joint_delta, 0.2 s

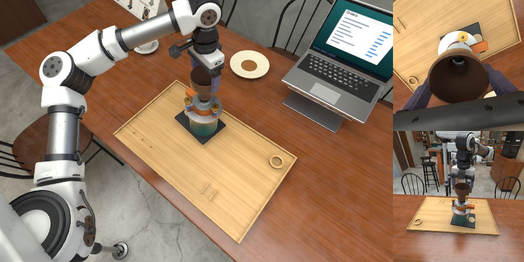R joints -51 106 76 87 74 104 156, 773 51 1016, 0 -1 -100, 27 96 -1, 89. Torso joints 555. Base. Camera 385 -250 1537, 38 34 -86, 64 -77 -2

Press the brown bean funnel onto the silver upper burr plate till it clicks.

R498497502503503497500491
